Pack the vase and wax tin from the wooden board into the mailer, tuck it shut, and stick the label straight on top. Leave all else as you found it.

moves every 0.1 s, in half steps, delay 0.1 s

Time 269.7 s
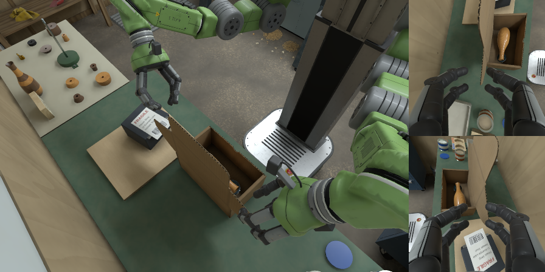C559 R463633353529563428416479449031t518476646i518524646m482524646r482476647e508625431 L521627279452587514564523574032t518524646i518476646m482476646r482524646e588614324

R444530493489504478500 L498514508500502500500
R492530477494502490500 L498510506
R517522478 L501504504
Re513486497 Le510470517
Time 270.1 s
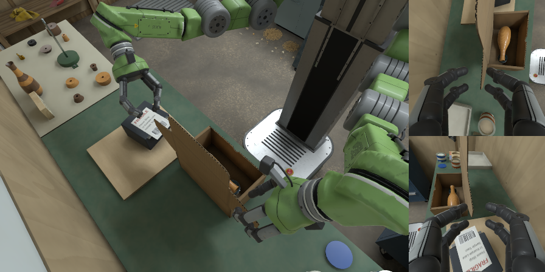C559 R457639350534555424414486451031t518476646i518524646m482524646r482476647e503625430 L519630280453587515564523573032t518524646i518476646m482476646r482524646e588616325

L505498504
hold
Le510470515
hold
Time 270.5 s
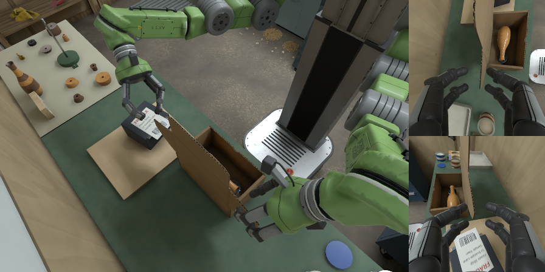C559 R457639350534556424414485451031t518476646i518524646m482524646r482476647e504622430 L520629280453587515564523573032t518524646i518476646m482476646r482524646e588616325

R502500499 L502498501
L502498499
R504498499 Le508468515
Le510470515
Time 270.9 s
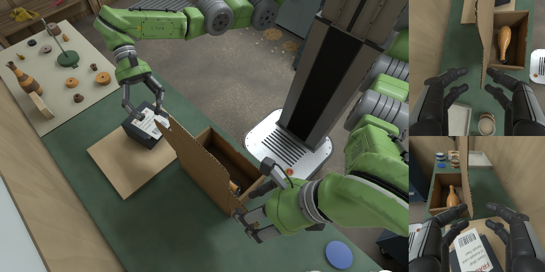C559 R457639350534556424414485451031t518476646i518524646m482524646r482476647e504622430 L519630280453587515564523573032t518524646i518476646m482476646r482524646e588616324

Le510470515
Le510470515
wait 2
R511506497t500504500i500497500m500496500r500504500 L502510509t500496500i500503500m500503500r500497500
R520514489t500505500i500496500m500495500r500505500 L498522514t500495500i500504500m500504500r500496500e499520510
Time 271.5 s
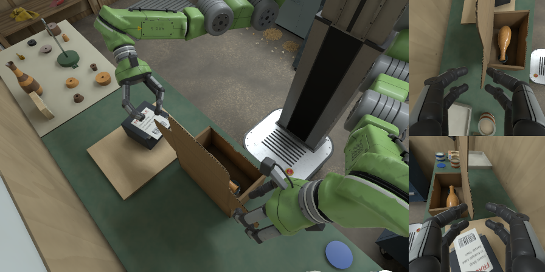C559 R457639349534556424414485451031t518476646i518524646m482524646r482476647e504622430 L519630280453587515564523573032t518524646i518476646m482476646r482524646e588616324

R526520480i500496500r500505500 L493532517i500504500m500504500e498522516
R527522476t500505500i500496500m500495500r500505500e508510494 L491536516t500495500i500504500m500504500r500496500e496528513
R525522478t500505500i500496500m500495500r500505500e513520489 L491536516t500495500i500504500m500504500r500496500e496516505
R520520481i500496500m500495500r500505500 L492530512i500504500m500504500
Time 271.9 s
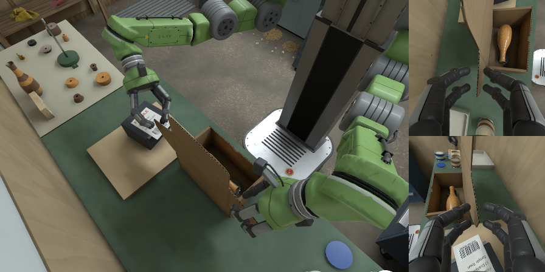C559 R462644345534556424414485451020t518483646i518519646m482518646r482482647e508625428 L518637283453587515564523573021t518518646i518481646m482481646r482519646e588621327

R516516486t500505500i500496500m500495500r500505500 L495522511t500495500i500504500m500504500r500496500
R513508491500502500500t500505500i500496500m500495500r500505500 L497514510t500496500i500504500m500504500r500496500
R511504499501506498500i500496500m500495500r500505500 L502506509501494498500t500496500i500504500m500504500
R513500506501512498500t500505500i500496500m500495500r500505500e504504501 L504500507503486497500t500495500i500504500m500504500r500496500e495516503
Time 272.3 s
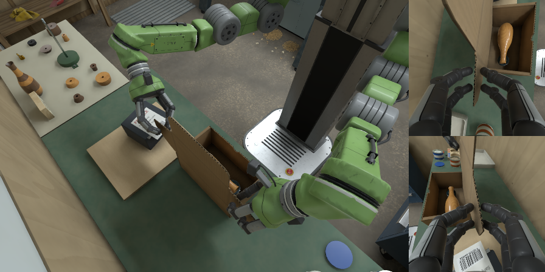C559 R465647341533556424414485452010t518489646i518514646m482512647r482488647e510629427 L516642285453587515564522573011t518512646i518485646m482485646r482515646e588624329

R516498511501520496500t500505500i500496500m500495500r500505500 L508498510505476495500i500504500m500504500r500496500
R521498514503528497500i500496500m500495500r500505500 L511498513508468492500t500495500i500504500m500504500r500496500
R527498516504534495500t500499500i500496500m500500499r500505500 L512496516512462493500t500501500i500504500m500499500r500496500
R530500512502536492500t500499500i500495500 L514498518514460494500t500501500i500504501r500496501
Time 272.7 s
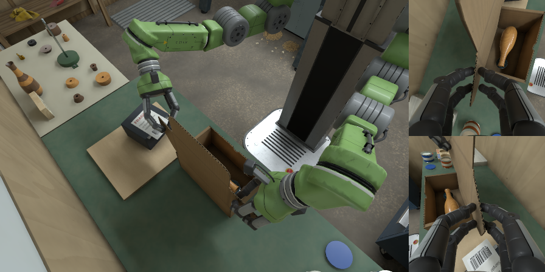C559 R469647344518557420405489471002t518492647i518510647m482511648r482494647e521636432 L518642287454589509545514588002t518508647i518490646m482487647r482510646e588627333

R533500509500538492500t500503499i500499499m500494498r500502499 L511498522514458495500i500505500m500500499r500496500
R533500507498540491500t500507498i500495498m500487496r500506497 L508500523516456496500i500505500r500495500
R534502505498540493500t500511495i500491495m500481493r500511494 L506500522517454498500t500496498i500504498m500508497r500497498
R534502503496540493500t500511495i500489495m500480492r500512494 L506502522518454501500t500492497i500507496m500514495r500493496
